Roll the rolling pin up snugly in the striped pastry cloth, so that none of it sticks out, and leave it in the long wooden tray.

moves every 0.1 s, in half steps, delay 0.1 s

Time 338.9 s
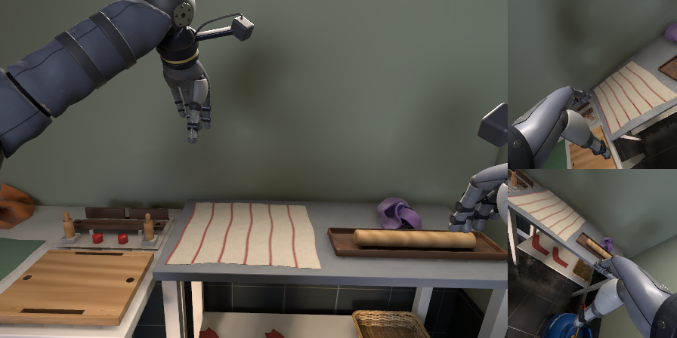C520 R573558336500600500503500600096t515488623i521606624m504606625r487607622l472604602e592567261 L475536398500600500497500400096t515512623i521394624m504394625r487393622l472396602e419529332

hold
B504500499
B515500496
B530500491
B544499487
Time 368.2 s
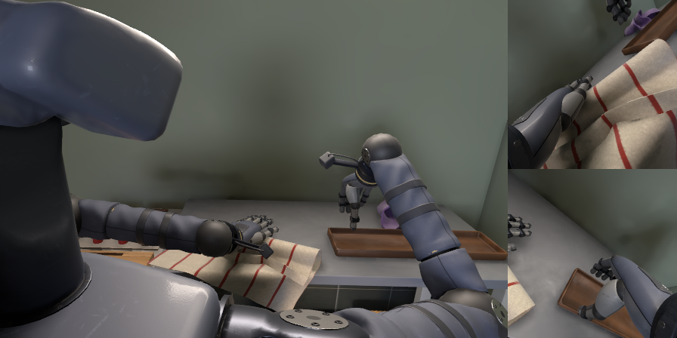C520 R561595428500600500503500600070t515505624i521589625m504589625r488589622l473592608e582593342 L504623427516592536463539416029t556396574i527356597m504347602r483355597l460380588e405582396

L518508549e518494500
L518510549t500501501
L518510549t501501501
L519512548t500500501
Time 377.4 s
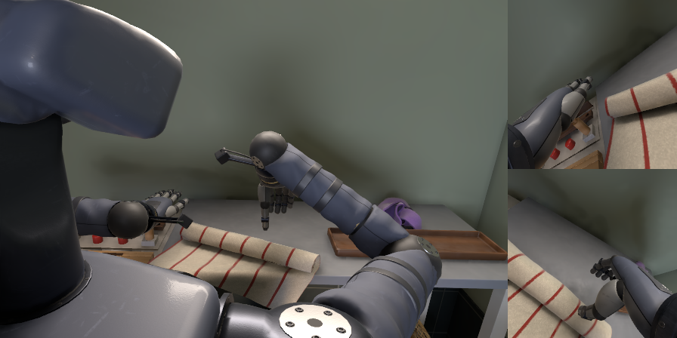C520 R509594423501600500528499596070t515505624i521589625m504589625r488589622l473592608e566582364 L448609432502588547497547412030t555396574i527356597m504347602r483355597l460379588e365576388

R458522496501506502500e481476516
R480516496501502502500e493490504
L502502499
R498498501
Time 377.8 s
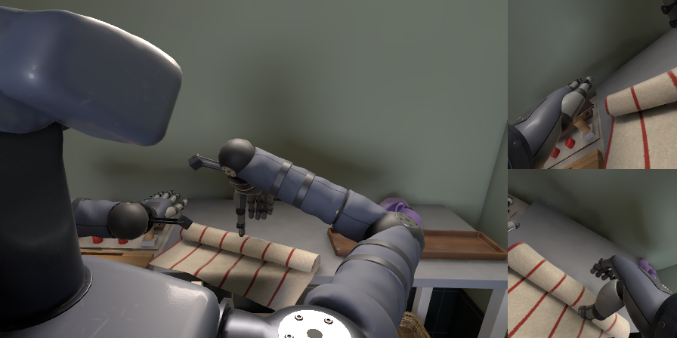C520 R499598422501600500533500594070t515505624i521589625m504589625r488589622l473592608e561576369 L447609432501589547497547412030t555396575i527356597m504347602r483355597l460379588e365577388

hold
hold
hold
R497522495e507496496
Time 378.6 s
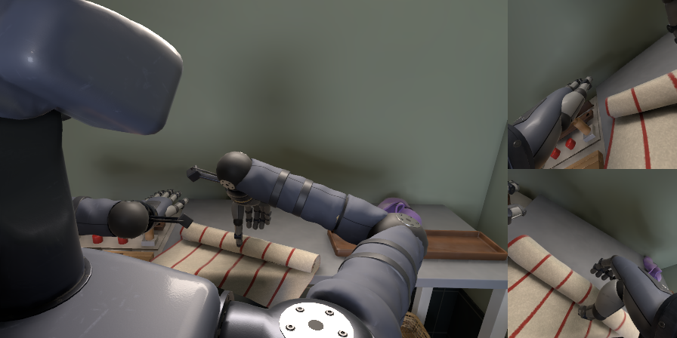C520 R497605421500600500533500595070t515505624i521589625m504589625r488589622l473592608e562576368 L448608432502588547497547412030t555396575i527356597m504347602r483355597l461380589e365575388

R500532500e504518496
R500514500e499510498
Re504500498
hold
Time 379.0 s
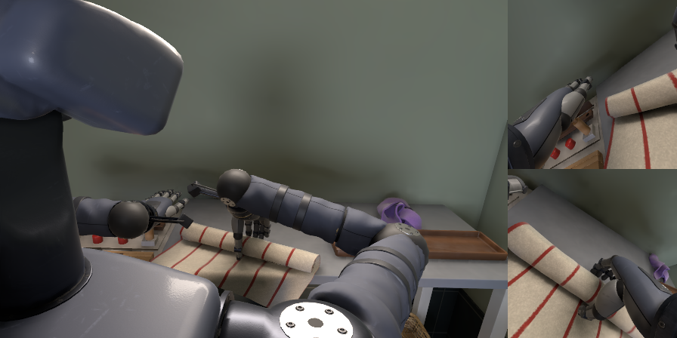C520 R497613421500600500533500595070t515505624i521589625m504589625r488589622l473592608e563580367 L448609432502588547497547412030t555396575i527356597m504347602r483355597l461380589e365576388

hold
Rt500505500i500495500m500496500r500496500l500496501
Rt500512500i500487500m500488500r500488500l500488501
Rt500512500m500488500l500487501 Ll499498497
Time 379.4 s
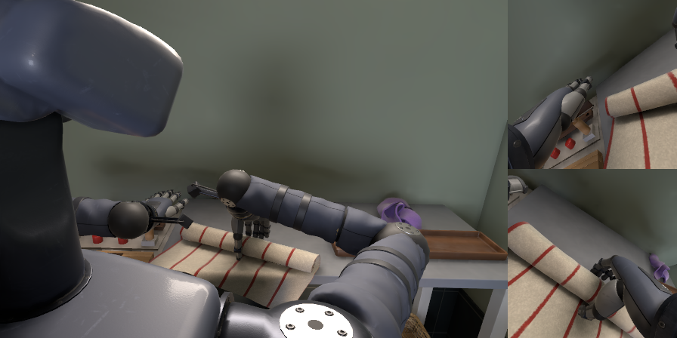C520 R497613421500600500532500595068t515505624i521588625m504589625r488588622l473591609e563580367 L448609432502588547497547412030t555396575i527356597m504347602r483355597l461379588e365576388

Rt500511500i500488500m500488500r500488500l500489500
Rt500510500i500488500m500488500r500488500l500490500
Rt500509500i500495500m500490500r500495500l500491500
Rt500509500i500494500m500495500r500494500l500497500
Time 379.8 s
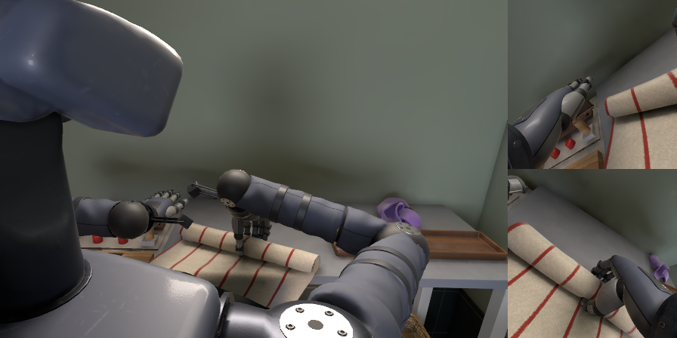C520 R497613421500600500532500595040t515519625i521573626m504573625r488573622l473575610e563580367 L448609432502588547497547412030t555396575i527356597m504347602r483355597l461380588e365576388

Rt500505499i500496499m500498499r500494500l500495500
Rt501514497i499490498m500495498r500493500l500495500
Rt502522495i499486497m500492498r500493499l500495500
Rt502525494i499486497
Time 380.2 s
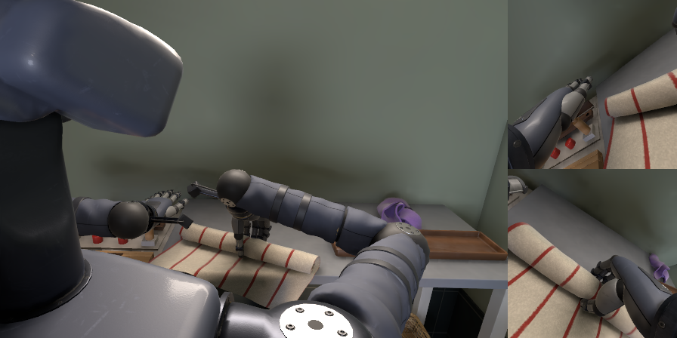C520 R497613421500600500532500595038t515517625i521571626m504570625r488569623l473567610e563580367 L448609432502588547497547412030t555396575i527356597m504347602r483355597l461380588e365576388

Rm500493498r500494498
hold
Rt500521495i500488497m500494498
R500496500r501496499
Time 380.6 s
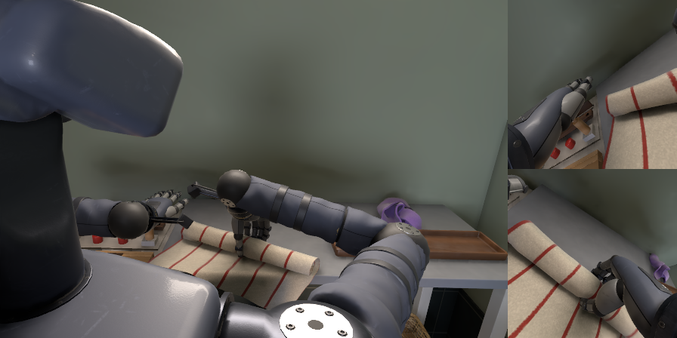C520 R497613421500600500532500595036t517518625i520571626m504569625r487567622l473565610e563580367 L448609432502588547497547412030t555396575i527356597m504347602r483355597l461380588e365576388

R501488506500498500500t500522495i500487497
R501478515500494500500
R497480526500486500500t500523495
R494486534500478500500t500524495i500486497
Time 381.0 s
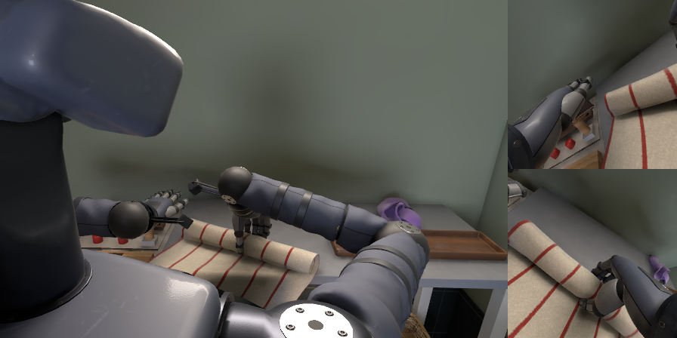C520 R498611423500600500531500595037t517518625i521571626m504569625r488567622l473565610e563579367 L448609432502588547497547412030t555396575i527356597m504347602r483355597l461380588e365576388

R493490539500472500500
R492492542502470499500
R492496542503470501500
R494496541501472502500
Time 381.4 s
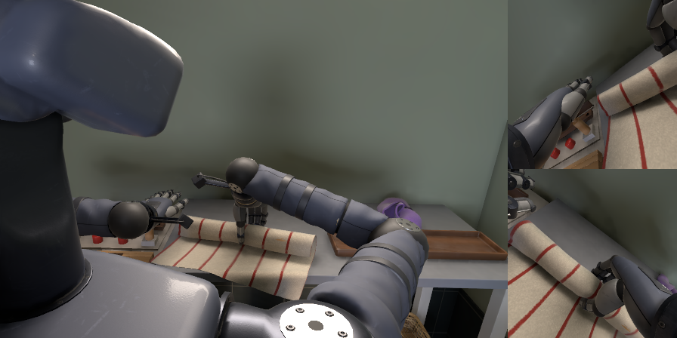C520 R496609431501600500512500599036t517518625i521571626m504569625r488567622l473565610e562578367 L448609432502588547497547412030t555396575i527356597m504347602r483355597l461379588e365576388

R494498538500478500500
R494500538500484500500m501494498
R497502539
R500502540
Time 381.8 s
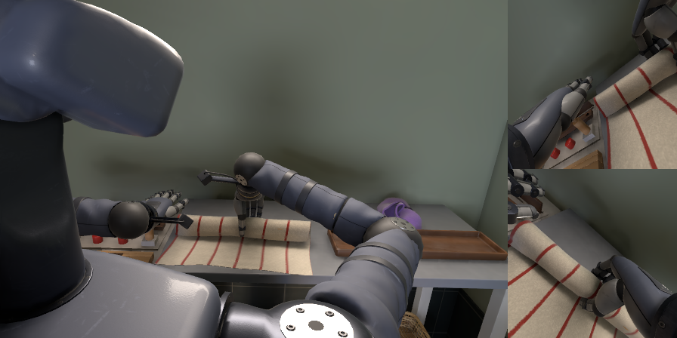C520 R495610440501600499495501600036t517519625i521571626m504569625r488567622l473565610e560578369 L448609432502588547497547412030t555396575i527356597m504347602r483355597l461379588e365576388

R502506539
R500508536
R500510527
R499510516
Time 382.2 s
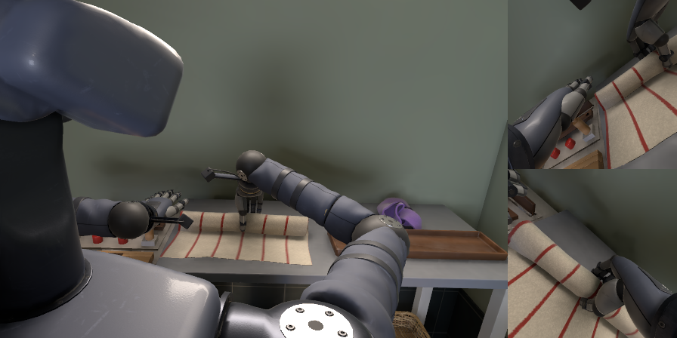C520 R495611448500600499494501600036t517519625i521571626m504569625r488567622l473565610e556579371 L448609432502588547497547412030t555396575i527356597m504347602r483355597l461379588e365576388

R501506506
hold
hold
hold
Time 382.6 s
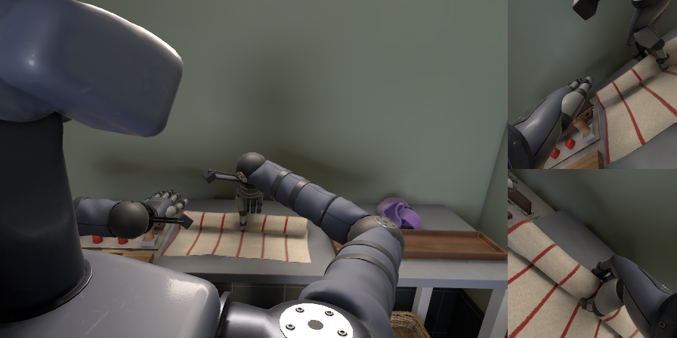C520 R495613451500600500494500600036t517519625i521571626m504569625r488567622l473565610e555580372 L448609432502588547497547412030t555396575i527356597m504347602r483355597l461379588e365576388

R500498500
hold
R500500500i500487497m500494498
Rt499515497i500494498m500500499r500502500l499506501
R499498498t498499500i500508500m500511500r500512500l500514501
Rt498487500i500517500m500518500r500519500l500521500
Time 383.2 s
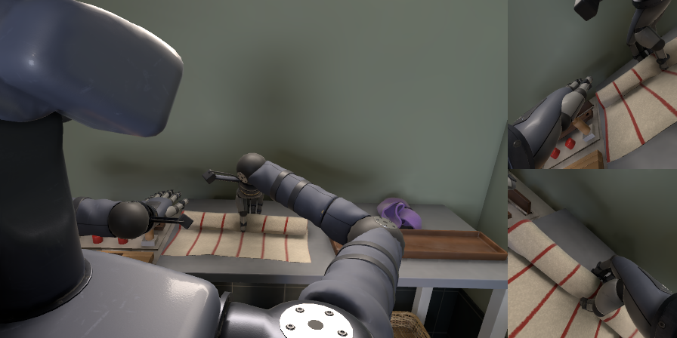C520 R495613451500600500494500600037t517519625i521572626m504570625r488569623l472569610e555580372 L448609432502588547497547412030t555396575i527356597m504347602r483355597l460379588e365576388

Rt498484500i500517500m500518500l500519498
Ri500511499m500510499r500511499l501511498
Rt500495500i500503500m500504500
hold
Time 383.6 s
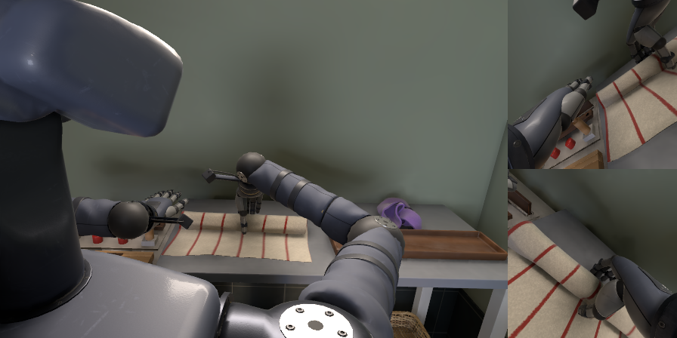C520 R495613451500600500494500600069t515505625i521589625m504589625r488587622l473590609e555580372 L448609432502588547497547412030t555396575i527356597m504347602r483355597l460379587e365576388

Ri500499500l500501500 Ll500500499
Rt500501500m500499500
hold
R499502498 Ll499497496
hold
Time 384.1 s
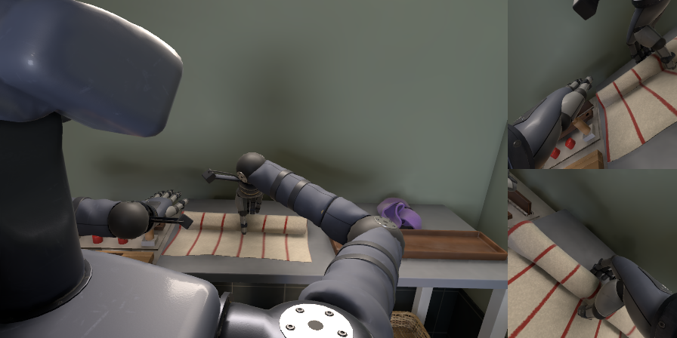C520 R495613451500600500494500600069t515505625i521588626m504589625r488589622l473590609e555580372 L448609432502588547497547412030t555396575i527356597m504347602r483355597l461381590e365576388

R501502497
R501498497e505492497
R501486497
R499468498
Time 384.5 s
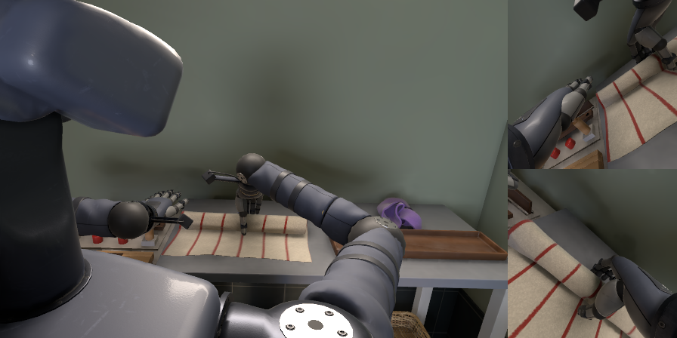C520 R495613450500600500494500600069t515505625i521588626m504589625r488589622l473590609e555579372 L448609432502588547497547412030t555396575i527356597m504347602r483355597l460380588e365576388

R500452500
R503442501
R522438496
R547444488500502500500
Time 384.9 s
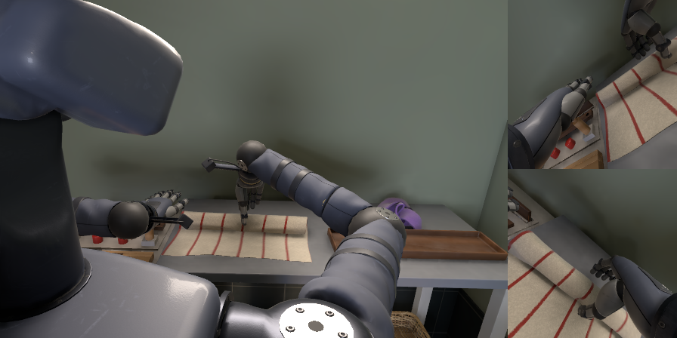C520 R495604450500600500494500600069t515505625i521588626m504589625r488589622l473590609e555575373 L448609432502588547497547412030t555396575i527356597m504347602r483355597l460379588e365576388

R576464478
R594486469500504500500e568498453
R599498466500504500500e573498444
R599498466500504500500 L504500503
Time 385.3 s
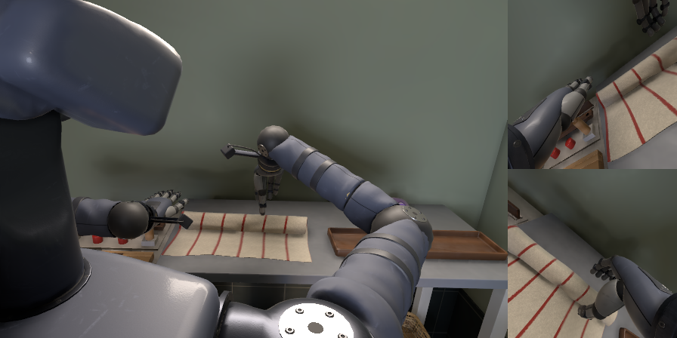C520 R510596446500600500496500600069t515505625i521588626m504589625r488589622l473590609e565572366 L448609432502588547497547412030t555396575i527356597m504347602r483355597l460379588e365576388

R599498466500504500500 L521500516
R599498466498504501500 L544500534502500499500l500498497
R600498468498504501500 L565502550504502500500
R600500468500504500500 L576500558e570500528
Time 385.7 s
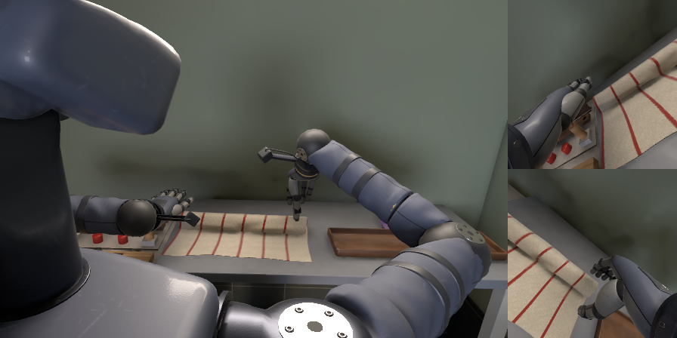C520 R528596439500600501499499600069t515505625i521588626m504589625r488589622l473590609e579573352 L451609434502588547497547412030t555396575i527356597m504347602r483355597l460379588e369576390

R599498469500504500500 L579500561504502500500e578498526
R596496468499504498500 L580500563e578500522
R581498474499504498500 L580500563504502500500e582502517
R562498481 L580500563e580502512
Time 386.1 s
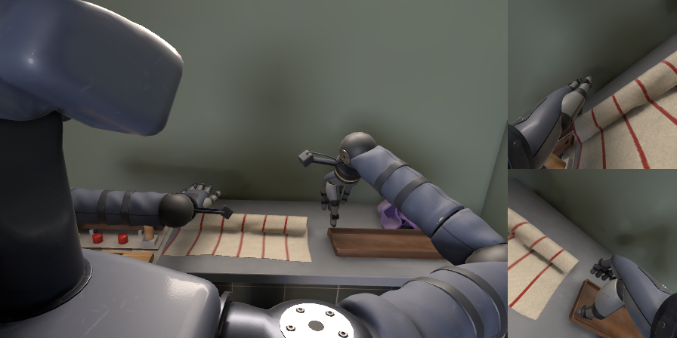C520 R553595431500600500502500600069t515505625i521588626m504589625r488589622l473590609e588573339 L469609449502587549496549413030t555396575i527356597m504347602r483355597l461379588e386577395

R532500489498502501500 L579502561504502498500e584502508
R511500495 L578502562505502497500e584500503
L573508558506502499500
L563518551
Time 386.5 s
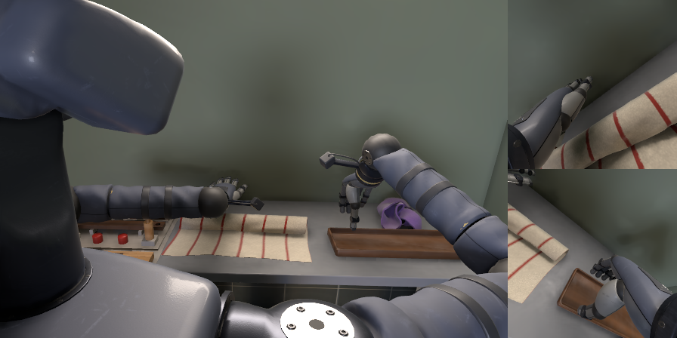C520 R561595428500600500503500600069t515505625i521588626m504589625r488589622l473590609e590573333 L487610462503586551495551414030t555396575i527356597m504347602r483355597l461379588e405576397

R498498501 L541532533
L518538513
L504526503
L500510500
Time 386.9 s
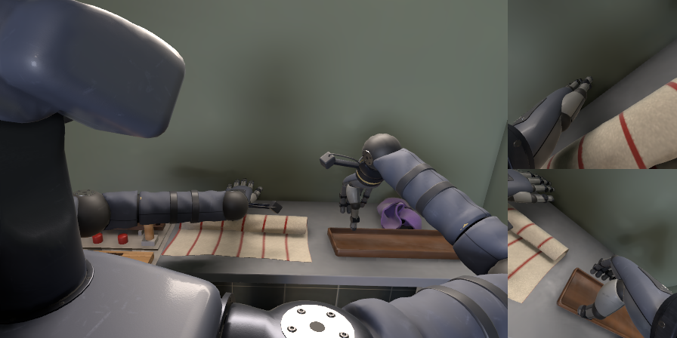C520 R561595428500600500504500600069t515505625i521588626m504589625r488589622l473590609e590573334 L497616469503585552494552415030t555396575i527356597m504347602r483355597l461379588e417580395

L500500500502500499500
hold
L500502500
L498514501
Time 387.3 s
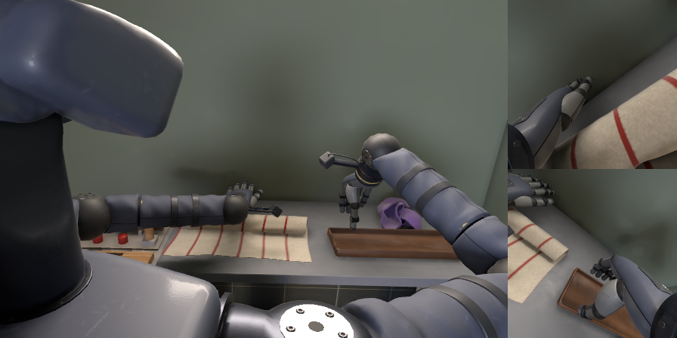C520 R561595428500600500503500600069t515505625i521588626m504589625r488589622l473590609e590573334 L497617469503585553494553415030t555396575i527356597m504347602r483355597l461379588e417581395

L498526496
L498528483
L498520470
L496510455500498500500e485502501
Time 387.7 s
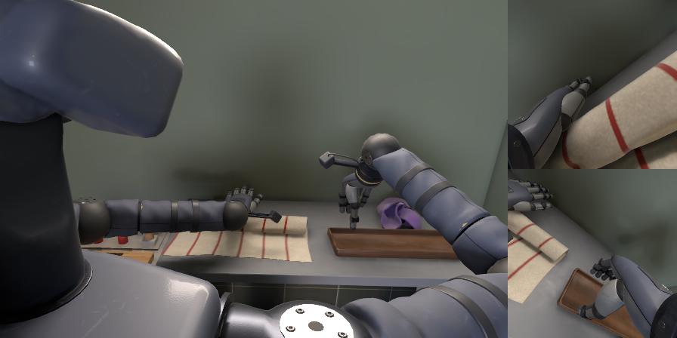C520 R561595428500600500503500600069t515505625i521588626m504589625r488589622l473590609e590573334 L496621468503585553494553415030t555396575i527356597m504347602r483355597l461379588e417584394

L496510442e483500502
L496510437e483502502
L497510435
L496510428t501500500
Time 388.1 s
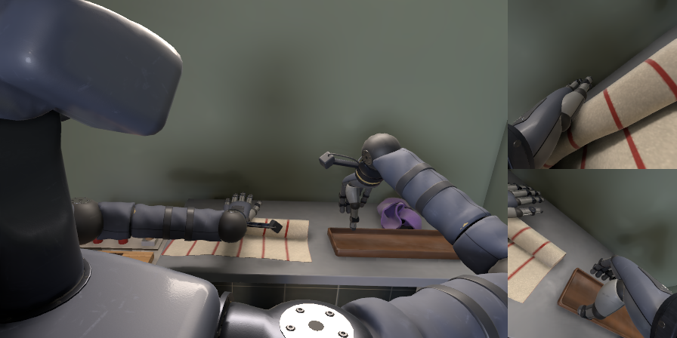C520 R561595428500600500503500600069t515505625i521588626m504589625r488589622l473590609e590573334 L496622456504585553495553415030t555396574i527356597m504347602r483355597l461379588e413584395

L493512423
L494514420e493508499
L494510425t499499500
L494510434
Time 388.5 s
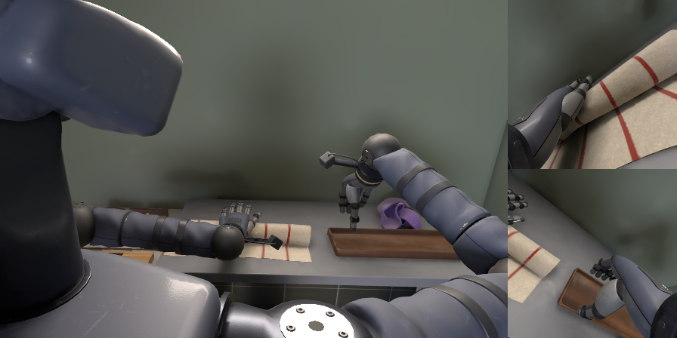C520 R561595428500600500503500600069t515505625i521588626m504589625r488589622l473590609e590573334 L495622440504585553495553415029t557396574i527356597m504347602r483355597l461379588e411586395

L497508444
L497508453t496499502
L497506462t494499502
L497504477t496500502
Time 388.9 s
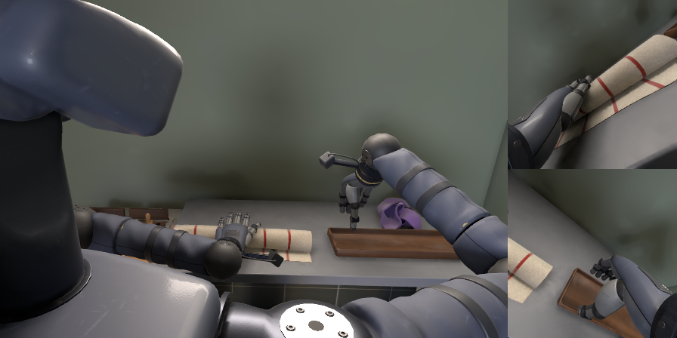C520 R561595428500600500503500600069t515505625i521588626m504589625r488589622l473590609e590573334 L494623427504585553495553415029t556396573i527356597m504347602r483355597l461379588e411588394

Lt500501502l499498497
Ll499498497
Lt502502502l500499498
L499502503l500499498
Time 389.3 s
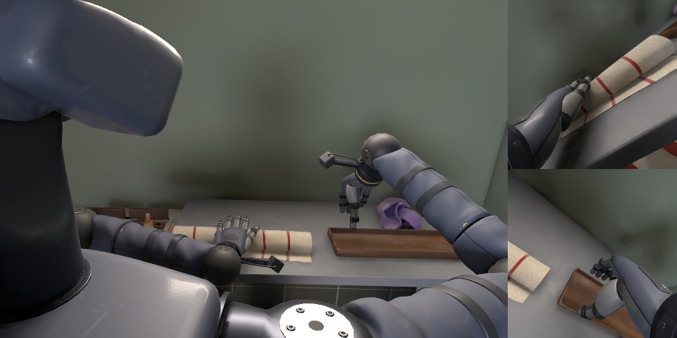C520 R561595428500600500503500600069t515505625i521588626m504589625r488589622l473590609e590573334 L494623424503585553495553416028t554395574i527356597m504347602r483355597l460379587e412589394

L501482506l499499497e500480504
L499464516l499499497
L502464548l499497495
L501480580t500499499l500497496
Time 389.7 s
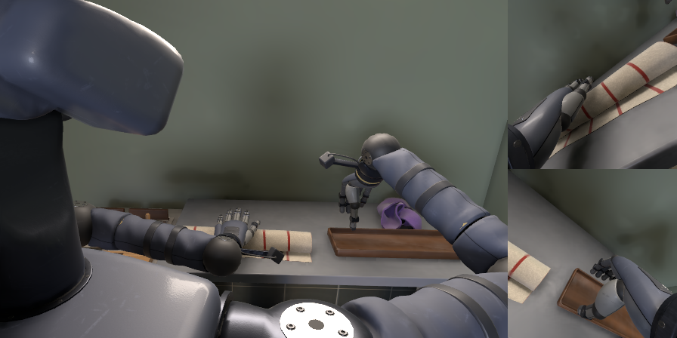C520 R561595428500600500503500600069t515505625i521588626m504589625r488589622l473590609e590573334 L494619426503585553495553415030t556397575i527356597m504347602r483355597l460380588e412586395

L500498580l500498497e495488503
L498514563
L500524531t501500500
L499530498
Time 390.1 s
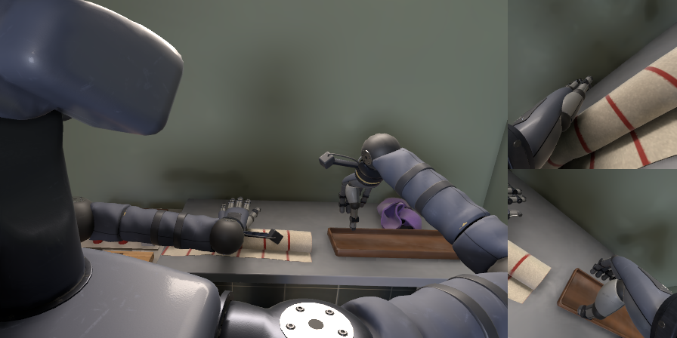C520 R561595428500600500503500600069t515505625i521588626m504589625r488589622l473590609e590573334 L494619442503585552495552415029t556396574i527356597m504347602r483355597l461380588e411584395

L498522459t499500500
L496510433t497499500e499510498
L495510422t496498500e505510497
L496512419t499499500e507512496
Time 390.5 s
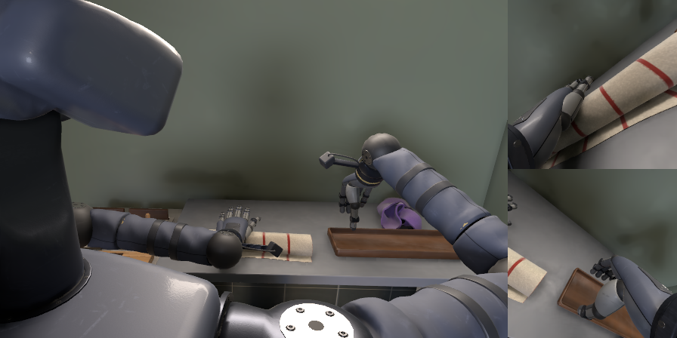C520 R561595428500600500503500600069t515505625i521588626m504589625r488589622l473590609e590573334 L494622432504585553495553415029t555396574i527356597m504347602r483355597l461380588e411587395

L495512418t499500500e513514496
L496510419e515516495
L498510428t502502501e520514495
L497508439
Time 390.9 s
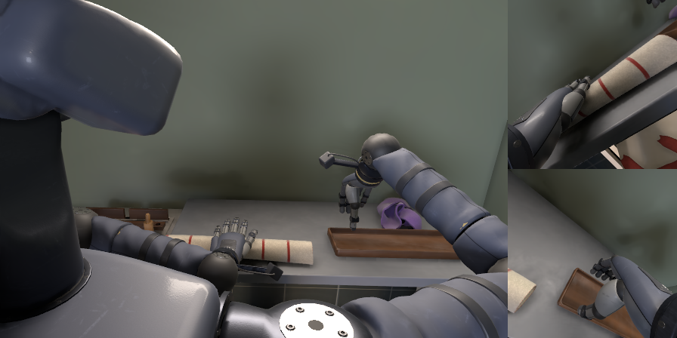C520 R561595428500600500503500600069t515505625i521588626m504589625r488589622l473590609e590573334 L493622415504585553496553415028t552394573i527356597m504347602r483355597l461380588e413589394

L498508450t504502502
L499506458l499497496
L498504474t503502502
L500504491l499500498
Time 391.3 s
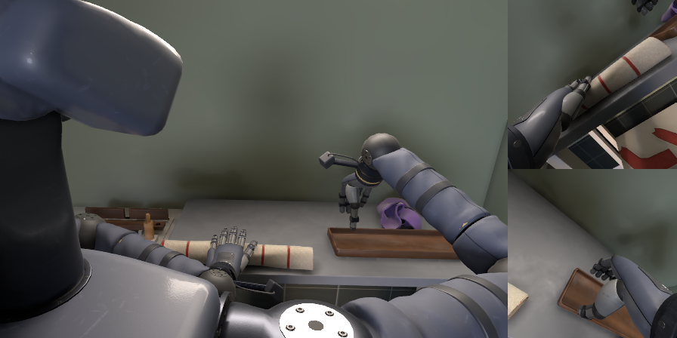C520 R561595428500600500503500600069t515505625i521588626m504589625r488589622l473590609e590573334 L492623405503585553495553416029t555395574i527356597m504347602r483355597l461378587e416592393

Lt503502501l499499498
Ll499499497
L501504497l499499497e503494501
L502504490l499499496e510470506
L501502484t503502501l498498495e519442511
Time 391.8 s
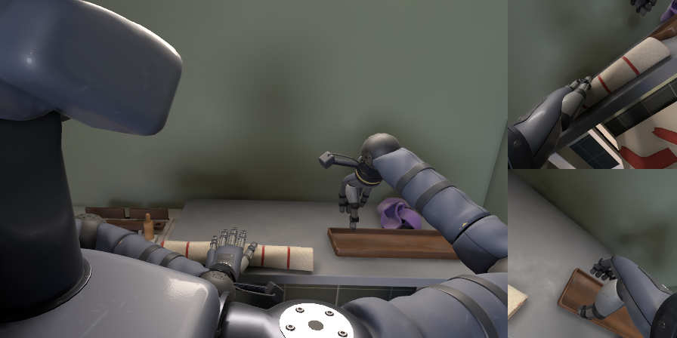C520 R561595428500600500503500600069t515505625i521588626m504589625r488589622l473590609e590573334 L492623405503585553495553416029t555396574i527356597m504347602r483355597l461378587e417591393

L498488487l499498495e516440510
L499470498l500499500e508448507
L498450514t500500501l501499501e495446507
R495498498 L491440527t498499499l501501503e480438510
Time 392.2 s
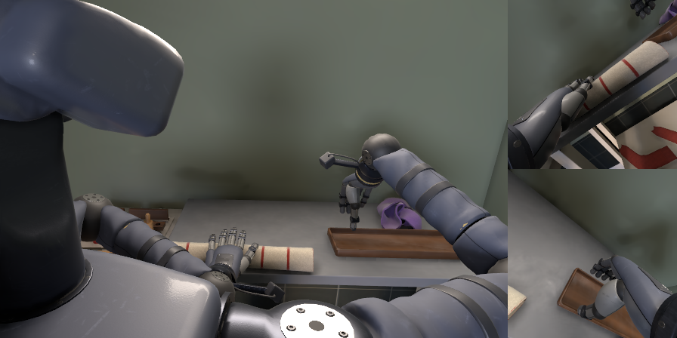C520 R561595428500600500504500600069t515505625i521588626m504589625r488589622l473590609e590573334 L492620403503585553495553415031t558398575i527356597m504347602r483355597l459376582e420580394

R471500492e499500503 L463448543e445452511
R442500486500498500500 L436462552497500499500e414468511
R415496482 L416478555496498500500t500499500l500500499e396478507
R400498474500496500500 L407494551496498500500l500500499e392486498
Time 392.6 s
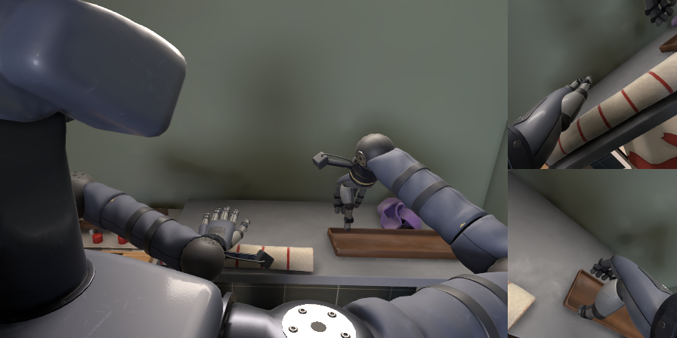C520 R555595426500600500503500600069t515505625i521588626m504589625r488589622l473590609e590572334 L485610411503585552495552415030t555397574i527356597m504347602r483355597l460377585e409570397

R399498472500496500500 L406498549496498500500l500501500e390488490
R400500474500496500500 L406500549l500500501e390492481
R397498473 L407500551496498500500e391488474
R397496473500498500500 L409500550e396504466
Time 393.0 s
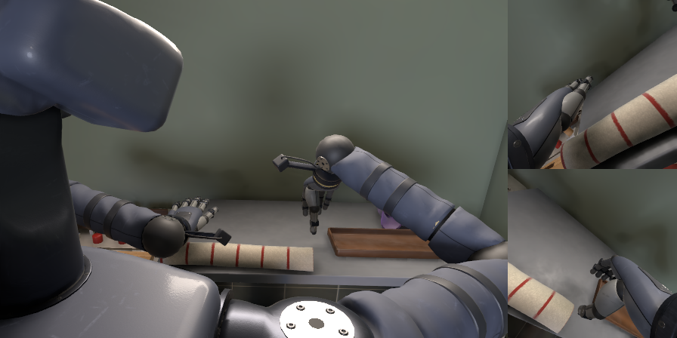C520 R533595421500600500500500600069t515505625i521588626m504589625r488589622l473590609e586572341 L465609422502587549496550413029t556396574i527356597m504347602r483355597l460377585e385567395

R397496473500496500500 L422498541497498499500l500500499
R397500473498496501500 L443500528
R400498474498496501500e452486557 L470498517
R404502474
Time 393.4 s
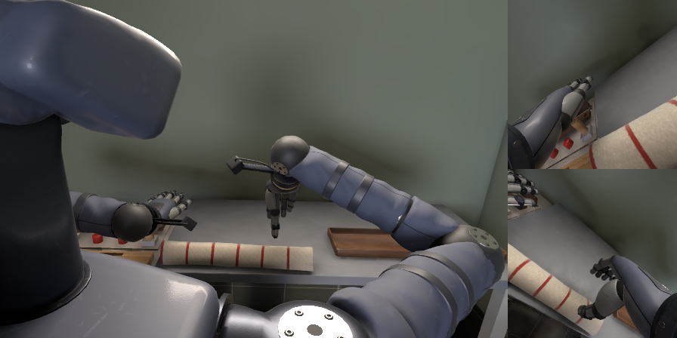C520 R511594416500600500498500600069t515505625i521588626m504589625r488589622l473590609e578572353 L449609431502588547497547412029t556396574i527356597m504347602r483355597l461378586e367568389

R425512479500498500500 L500500500498500501500l499498498
R449524487
R475518495
Ll500499498
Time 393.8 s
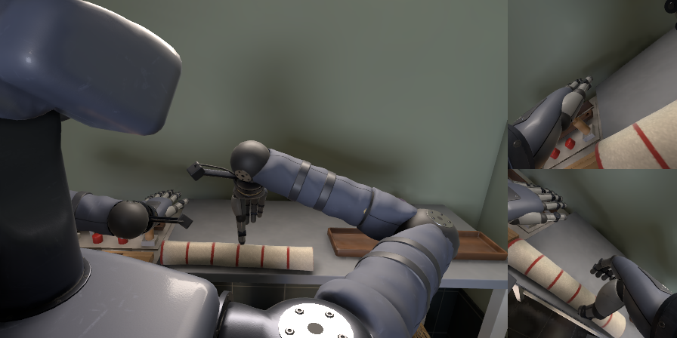C520 R494597412500600500497500600069t515505625i521588626m504589625r488589622l473590609e569571362 L448609432502589546497547412029t556396574i527356597m504347602r483355597l460377585e365567388

R499502498
Ll500501500
R500504500 Ll500501501
R500524500
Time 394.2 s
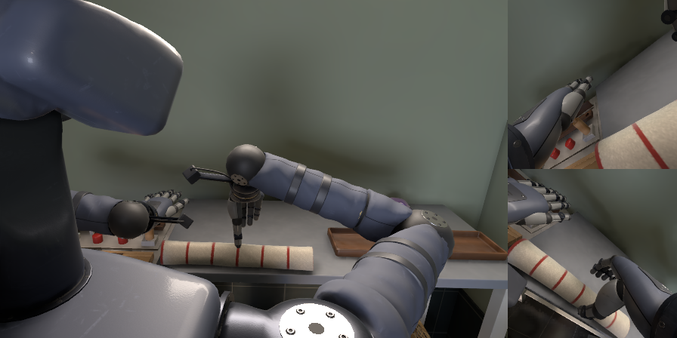C520 R493598411500600500497500600069t515505625i521588626m504589625r488589622l473590609e569572363 L448609432502588547497547412029t556396574i527356597m504347602r483355597l460377584e365567388

R500548500
R500558500
R500556500
R500544500
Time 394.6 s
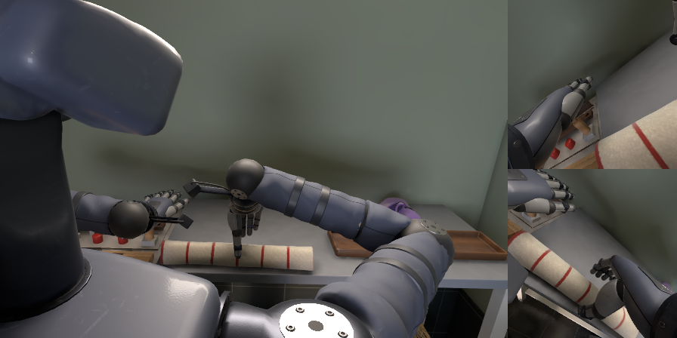C520 R493606411500600500497500600069t515505625i521588626m504589625r488589622l473590609e569576362 L448609432502588547497547412029t556396574i527356597m504347602r483355597l460377585e365567388

R500530500
R499516498
hold
hold
